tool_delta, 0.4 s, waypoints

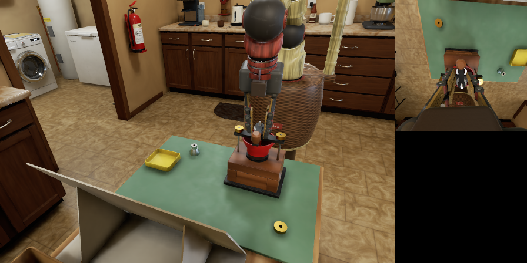R 145 341 587, 7 98 19, -94 0 33, 31. Camera 1399, -3 51 86, 100 5 0

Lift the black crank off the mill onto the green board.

R504500514500500500478
